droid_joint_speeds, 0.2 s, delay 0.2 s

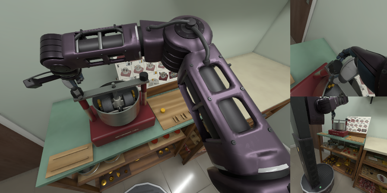R joints 113 -2 -96 89 79 -66 66, 465 200 1109, 1 0 -100, 85 52 1, 55, tips 12 4 104, 20 72 105, 6 72 105, -9 35 51, -18 34 46. Torso joints 672. Base. Head -8 46. Camera 131 -12 1394, 69 -10 -72, -14 -99 0

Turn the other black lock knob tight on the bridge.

[-0.41, 0.20, 0.36, -0.26, 0.61, 0.35, -2.13, 0.34, 0.000, 0.000, 0.000, 0.000, 0.000, 0.000, 0.000, 0.000, 0.000, 0.000, -0.002, 0.006, -0.001, 0.001, 0.005, 0.000, 0.000, 0.000, 0.00, 0.00, 0.00]
